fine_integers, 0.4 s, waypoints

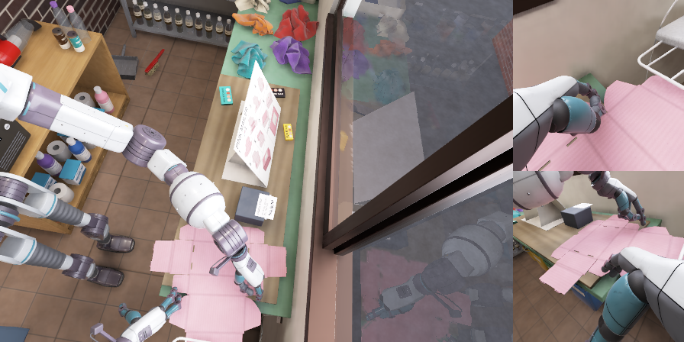R 491 -183 859, -32 53 -78, 91 41 -10, 119, tips 22 -24 146, 30 141 147, 6 141 148. L 782 -88 857, -20 -23 -95, -96 26 14, 0, tips 45 -96 117, 40 -136 150, 7 -50 80. Base. Camera 734 -185 1949, 3 44 -90, 98 14 11
49140,-18263,85945,-13978,-20821,-3645,11900,2177,-2395,14590,2984,14051,14737,573,14107,14835,78171,-8802,85696,17488,-22329,888,0,4482,-9611,11740,4032,-13577,14998,741,-5008,8003,0,0,0

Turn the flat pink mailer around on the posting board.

49178,-18310,85123,-13988,-20825,-3651,11900,2194,-2444,14524,2977,14064,14703,577,14095,14783,78192,-8882,84364,17502,-22328,899,0,4483,-9596,11753,4018,-13611,14945,741,-5010,7993,-4,4,1
